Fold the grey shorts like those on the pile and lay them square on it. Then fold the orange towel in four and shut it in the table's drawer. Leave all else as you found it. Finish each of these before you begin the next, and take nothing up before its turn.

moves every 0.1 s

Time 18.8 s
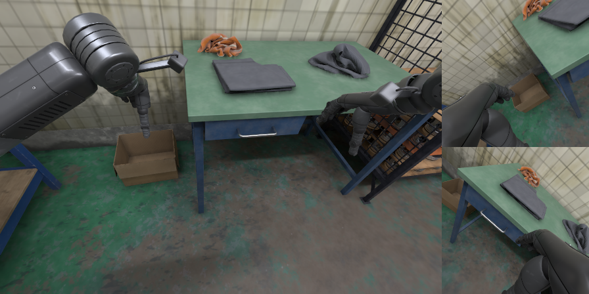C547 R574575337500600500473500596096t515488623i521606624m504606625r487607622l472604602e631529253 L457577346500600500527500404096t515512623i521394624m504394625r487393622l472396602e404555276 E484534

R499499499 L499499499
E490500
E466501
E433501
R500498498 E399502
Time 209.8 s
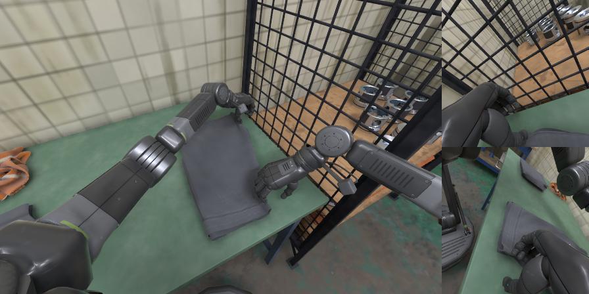C547 R534624319499600500401499487040t515519624i521575625m504574625r488575621l472577609e609576268 L521623410517597516430523433040t515481624i521426626m504425626r487425622l473423609e455585321 E517543

R500499499 L500499499
hold
hold
R499493498500502499500t500497500i500503500m500504500r500503500l500504500 L499493498t500502500i500498500m500498500r500497500l500498500
R497487498500503499500t500494500i500506500m500506500r500506500l500506500 L497487496t500506500i500494500m500494500r500494500l500494500
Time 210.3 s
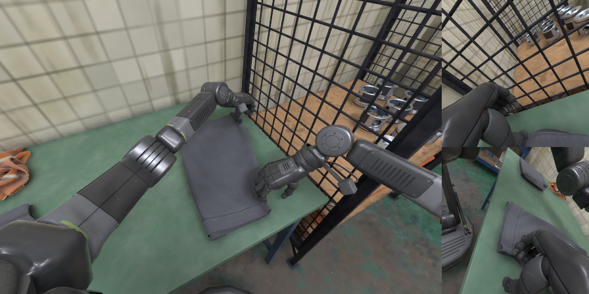C547 R534623319500600500401500487041t515519624i521575625m504575625r488576621l472577609e609576268 L522622410517597516429523433041t515481624i521425626m504425626r487425622l473423609e455585321 E517543

R496478498500504499500 L494478492501499499500e483500501
R496474497500505500500 L492474488e479501501
R496474497500507500500 L491473486500500500500e481501501
R497480497500509500500 L491477485499500501500
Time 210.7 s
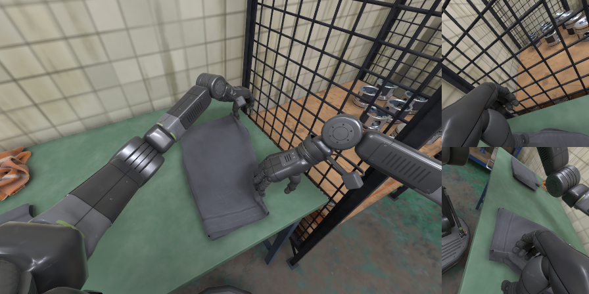C547 R533613318500600500400500496052t515513624i521580625m504580625r488581621l472582609e611571268 L519612406517597517430524433052t515486624i521420625m504419626r487419621l472417609e448586322 E517543

R498483497500512500500 L489481482498500502500
R499485497500513500500 L488483478497500503500
R499487496500512500500 L486485474497500503500
R499488496500511500500 L486485473498500502500
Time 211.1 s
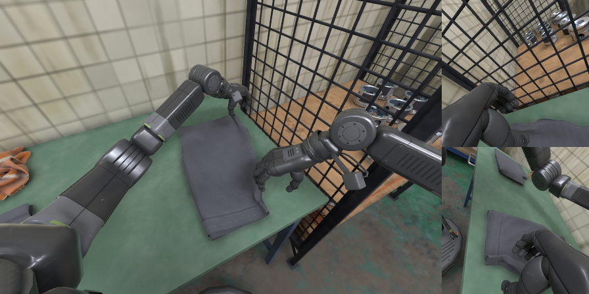C547 R532608317500600500401500511052t515513624i521580625m504580625r488581621l472582609e613568266 L514606398514598514429520432052t515486624i521420625m504419626r487419621l472417609e440587321 E517543

R500489496500510500500 L485487472498500502500
R500489497500510500500 L485487471498501502500
R500490496500509500500 L485488471498501502500
R500490496500508500500e504491497 L486488472498500501500
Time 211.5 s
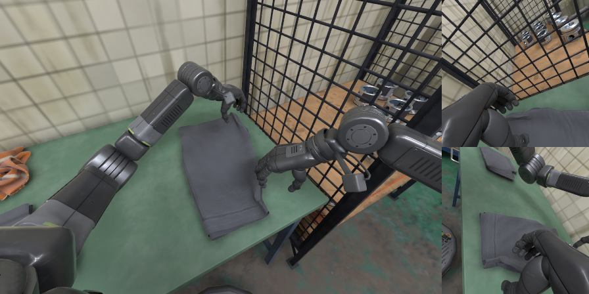C547 R533604316500600500404500527052t515513624i521580625m504580625r488581621l472582609e616566264 L507601386511599512429516432052t515486624i521420625m504419626r487419621l472417609e431589318 E517543

R500491496500507500500 L486488472498500501500
R500491497500507500500 L485488472498500502500
R500491497500507500500 L485489472498500502500
R500490496501507500500 L486489472498500501500
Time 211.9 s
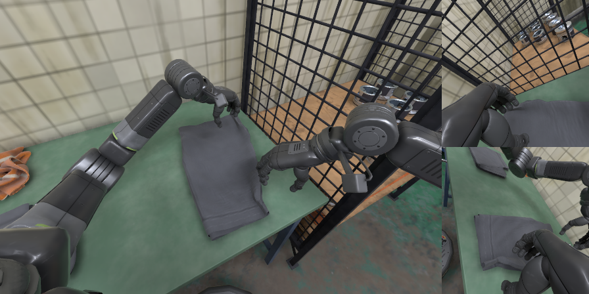C547 R533601315500600499406500535052t515513624i521580625m504580625r488581621l472582609e617563263 L502597376509599510429514431052t515487624i521420625m504419626r487419621l472417609e424590316 E517543

R501491496500507500500 L485489471498500501500
R501491496500507500500 L485488471498500502500
R500491497500507500500 L485489471
R500491497500506500500 L486490473498501501500
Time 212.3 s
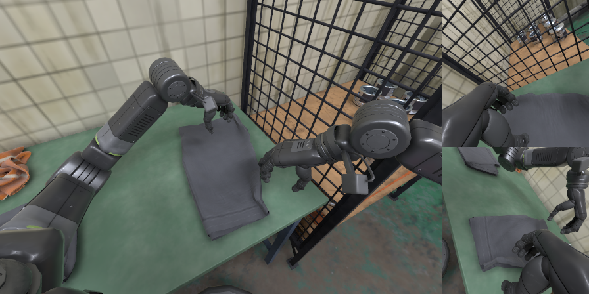C547 R533597314500600500411500545052t515513624i521580625m504580625r488581621l472582609e618561262 L495593363508599508429511431052t515487624i521420625m504419626r487419621l472417609e417590314 E517543

R500493497500505500500 L488492478
R500495497500503499500 L492493484499500501500
R500497498
R501498499500501500500 L499498497
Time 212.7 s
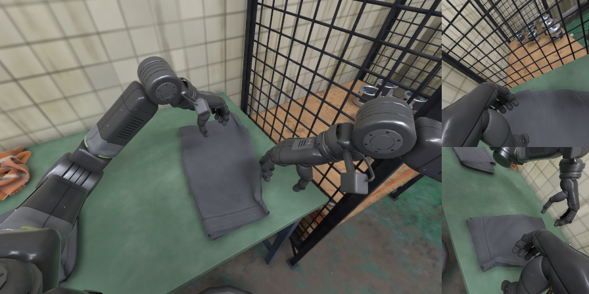C547 R533595314501600500413501549052t515513624i521580625m504580625r488581621l472582609e619560262 L492591358507600507428510431052t515486624i521420625m504419626r487419621l472417609e413589312 E517543

hold
hold
hold
B499500503
B497499512
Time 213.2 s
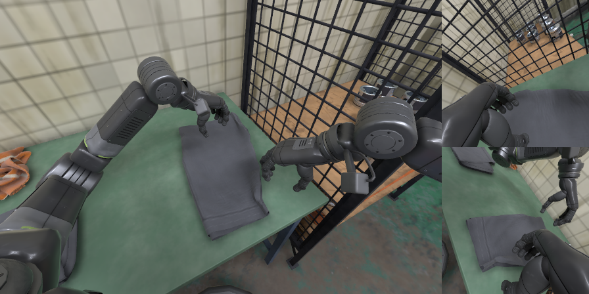C547 R533595314500600499413501549052t515513624i521580625m504580625r488581621l472582609e619560262 L492591358507600506428509431052t515486624i521420625m504419626r487419621l472417609e413589312 E517543

B493498525
R499499498 L500498498 B490497539
B487497550
B484496561
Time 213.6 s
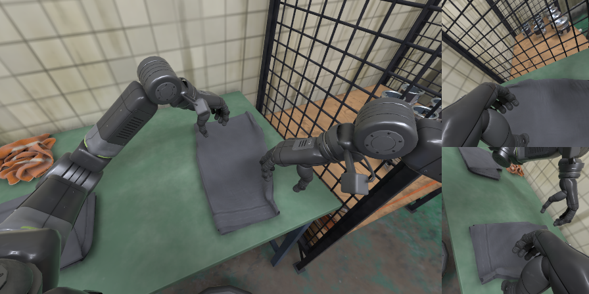C547 R533595313500600499413501549052t515513624i521580625m504580625r488581621l472582609e619560261 L492591357506600506428509431052t515486624i521420625m504419626r487419621l472417609e412589312 E517543

B481495568
B480494574
B479494578
B479494579
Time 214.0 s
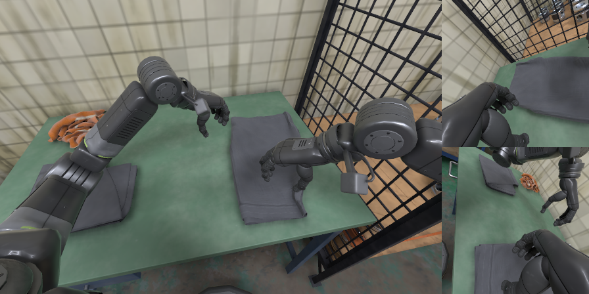C547 R533595314500600499413501549052t515513624i521580625m504580625r488581621l472582609e619560262 L492591358507600507428509431052t515487624i521420625m504419626r487419621l472417609e413589312 E517543

B480494577
B481494573
B482495568
B484496559
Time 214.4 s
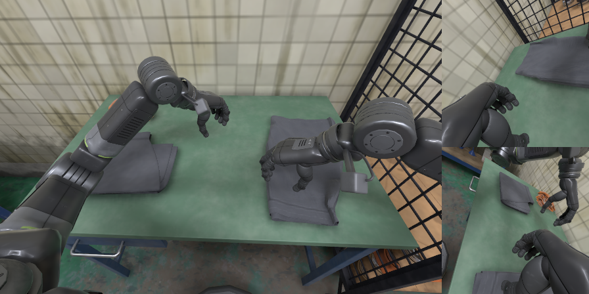C547 R533596314500600499413501549052t515513624i521580625m504580625r488581621l472582609e619560262 L492591358507600506428509431052t515487624i521420625m504419626r487419621l472417609e413589312 E517543

B488496548
B491497536
B494498523
B497500509
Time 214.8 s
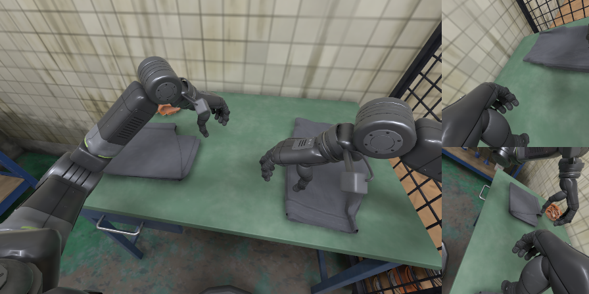C547 R533595314501600500413501549052t515513624i521580625m504580625r488581621l472582609e619560263 L493591358507600507428509431052t515487624i521420625m504419626r487419621l472417609e412589312 E517543

hold
hold
hold
hold
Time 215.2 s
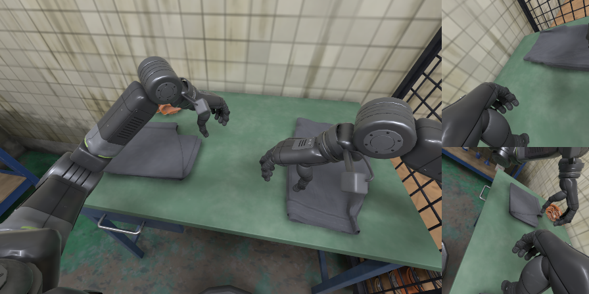C547 R533596314500600499413501549052t515513624i521580625m504580625r488581621l472582609e619560262 L492591358507600506428509431052t515487624i521420625m504419626r487419621l472417609e413589312 E517543

hold
E491500
E468500
E437500
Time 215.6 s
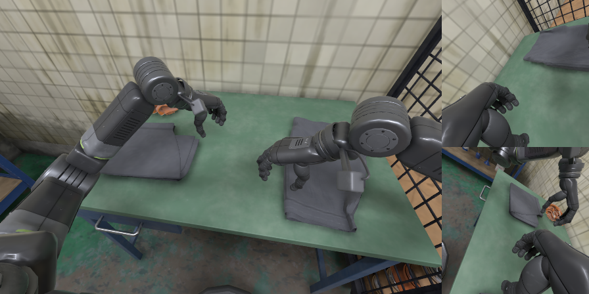C547 R530595315500600500411501546052t515513624i521580625m504580625r488581621l472582609e618560266 L488591357506600507431509428052t515487624i521420625m504419626r487419621l472417609e410589309 E515543

E413500
E408500
E428500
hold
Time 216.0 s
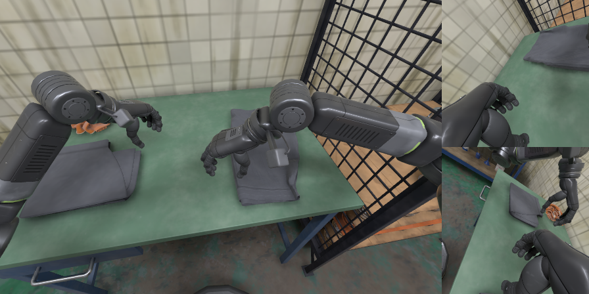C547 R499595320501600500401501513052t515513624i521580625m504580625r488581621l472582609e598560304 L445591346504600508459509409052t515486624i521420625m504419626r487419621l472417609e388589274 E495543

hold
hold
hold
hold
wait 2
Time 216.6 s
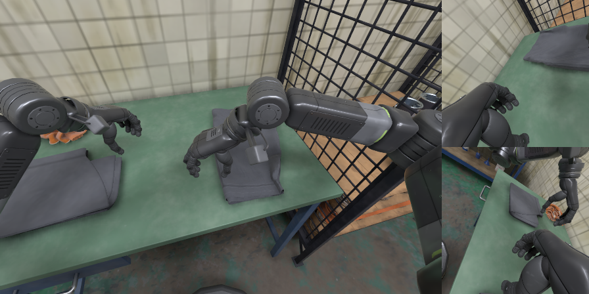C547 R493595320501600500400501507052t515513624i521580625m504580625r488581621l472582609e593560311 L437591342503600509465509407052t515487624i521420625m504419626r487419621l472417609e385589267 E491543

R506499500500501500500t500498500i500501500m500502500r500501500l500502500 L506500497t500502500i500498500m500499500r500498500l500498500
R512499501500503500500 L513500494
R520500503500506500500t500499500 L521501491500499500500l500499500
R525501504500507500500r500501500 L527502490499499500500
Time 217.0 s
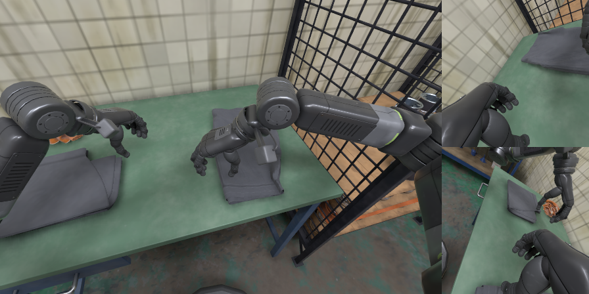C547 R497596321501600500401501511055t515512624i521581625m504582625r488582621l472584609e597560308 L442591341503600509466509406055t515488624i521418625m504419626r487418621l472415609e387590268 E491543

R528501504500508500500 L530503489499499501500
R529502504500508500500 L531503488499499501500
R528502504500508500500 L530503488499498500500
R528502505500508500500 L530504488
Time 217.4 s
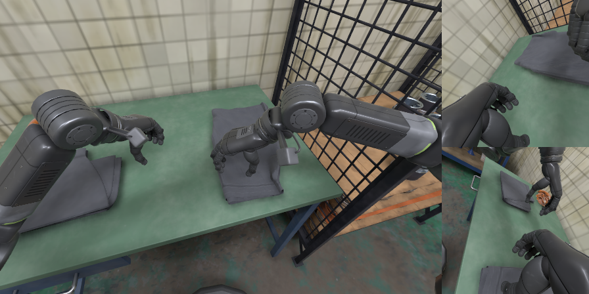C547 R509597323500600500402500522055t515512624i521581625m504582625r488582621l472584609e607560301 L454593336502600507468507406055t515488624i521418625m504419626r487418621l472416609e392592273 E491543

R527502504500509500500 L529504489499499500500
R527503504500509500500 L529505489499499501500
R526504504500509500500 L529505489
R525504505501510500500 L529506488499499500500
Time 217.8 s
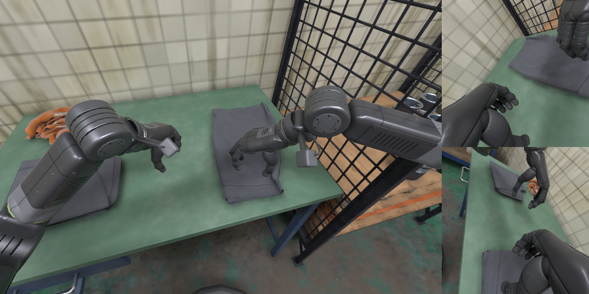C547 R520598325500600499406500534055t515512624i521581625m504582625r488582621l472584609e615560293 L466595332502600506469506405055t515488624i521418625m504419626r487418621l472416609e400594278 E491543

R524504504501510500500 L529507489499498500500
R523505503500510500500 L528507490499498500500
R521506503500511500500 L528508490499498500500
R519506503500512500500 L528508490
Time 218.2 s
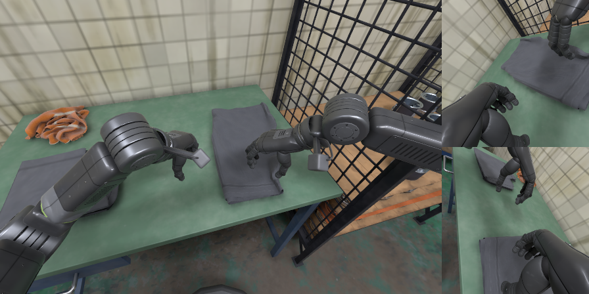C547 R529601327499600500412500548055t515512624i521581625m504582625r488582621l472584609e621559284 L477599328501600505472505404055t515488624i521418625m504419626r487418621l472416609e408597282 E491543

R517507502500511499500 L528510491499499500500
R514508501500510499500 L528511493499499500500
R512510501500508500500 L528513494499498501500
R511511501500507500500 L527513494e518499508
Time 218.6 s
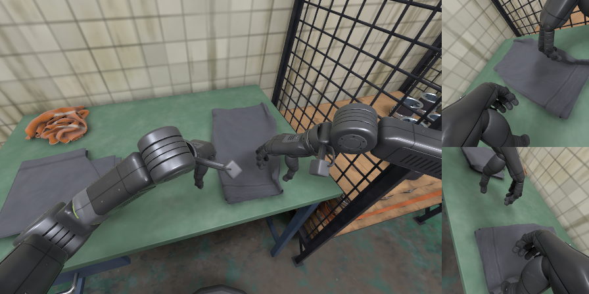C547 R536605329500600500421500561055t515512624i521581625m504582625r488582621l472584609e625559279 L491604325500600503474503403055t515488624i521418625m504419626r487418621l472416609e418599285 E491543

R510513501500506500500 L526515493499499500500e510491510
R509514501500506500500 L524515494e505485512
R508516500500506500500 L524518494499499500500e506484513
R507518500500506500500 L523519496499499500500e510491509
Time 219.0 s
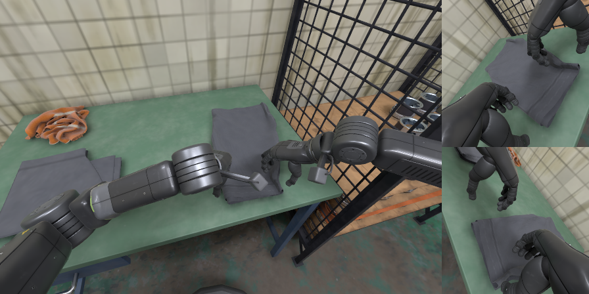C547 R540611329500600500425500567055t515512624i521581625m504582625r488582621l472584609e626560275 L500610323500600502475502403055t515488624i521418625m504419626r487418621l472416609e421595289 E491543

R506521500500506499500 L521522497499499500500e514501503
R505522500500506499500 L519522498499499500500
R502518500501505500500 L514519499
R501513499501504500500 L508513499
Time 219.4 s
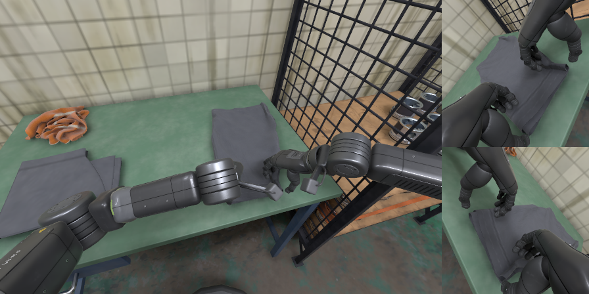C547 R542620329500600500432500573055t515512624i521581625m504582625r488582621l472584609e627562274 L508620323499600501476500403055t515488624i521418625m504419626r487418621l472416609e427596290 E491543

R499506499 L503506499
hold
R499499499500500500500
hold
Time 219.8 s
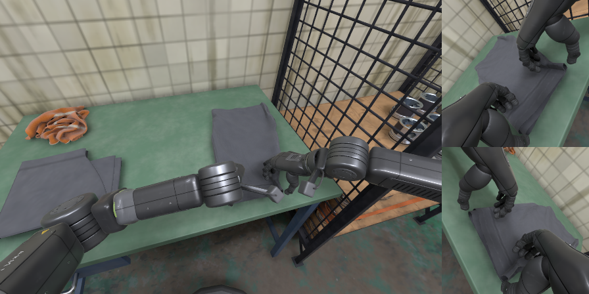C547 R542621329500600500433500574055t515512624i521581625m504582625r488582621l472584609e627563274 L509621322500600501476500403055t515488624i521418625m504419626r487418621l472416609e428597289 E491543

hold
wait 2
R498499500 L498499500
hold
L498499500
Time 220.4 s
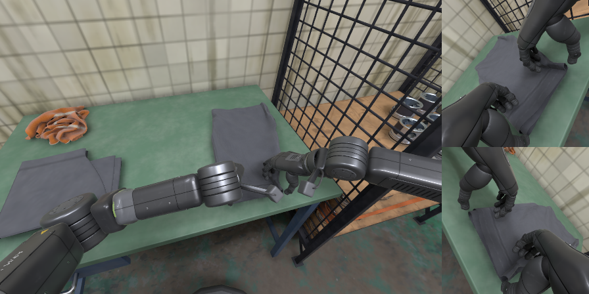C547 R542621329500600500432500574055t515512624i521581625m504582625r488582621l472584609e626563274 L508621323500600501476501403055t515488624i521418625m504419626r487418621l472416609e427597289 E491543

hold
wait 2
R499500499 L500501499
R499502499501500501500 L500503499
R499504499 L500505499501500499500
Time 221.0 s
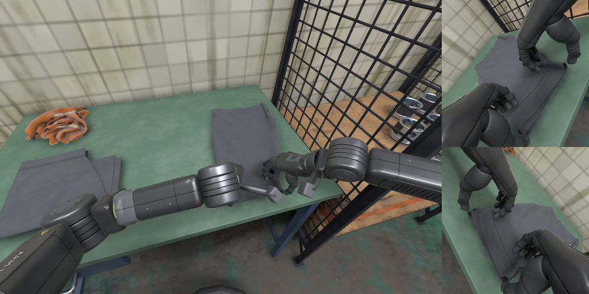C547 R542622329499600501432499574055t515512624i521581625m504582625r488582621l472584609e627563274 L509622323500600501476501403055t515488624i521418625m504419626r487418621l472416609e427597289 E491543

R499506499502500501500 L500506498502500499500
R499507499502500501500 L500508498502500499500
R499507498502500502500 L500508498502499499500
R499506498 L499506499502499499500
